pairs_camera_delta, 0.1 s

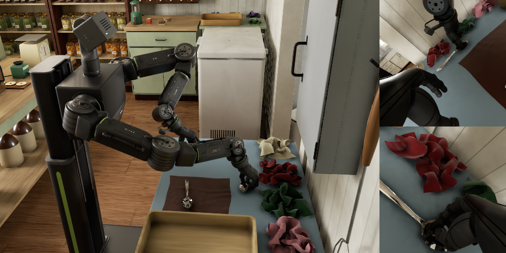R 223 236 1457, -17 86 48, 98 20 -1, 2, tips 14 36 101, 19 50 104, 5 50 103, -8 34 49, -18 34 44. L 1 103 1566, 11 88 46, -98 4 17, 45, tips 13 -10 104, 20 -68 105, 5 -68 105, -8 -34 56, -18 -33 50. Base. Camera 1675, -3 -88 -47

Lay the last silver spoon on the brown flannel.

R: position x=+4 y=+0 z=+0 rotation rx=+1.1 ry=-4.3 rz=+7.9 grip=-2 thumb thumb_x=+1 thumb_y=+6 thumb_z=-3 index index_x=+0 index_y=-3 index_z=-1 middle middle_x=-1 middle_y=-4 middle_z=-2 ring ring_x=+0 ring_y=+1 ring_z=-1 little little_x=+0 little_y=+0 little_z=+0 | L: position x=+0 y=+0 z=+0 grip=-1 thumb thumb_x=+0 thumb_y=+0 thumb_z=+0 index index_x=+0 index_y=+0 index_z=+0 middle middle_x=+0 middle_y=+0 middle_z=+0 ring ring_x=+0 ring_y=+0 ring_z=+0 little little_x=+0 little_y=+0 little_z=+0 | base forward=+0 left=+0 turn_left=+0.0
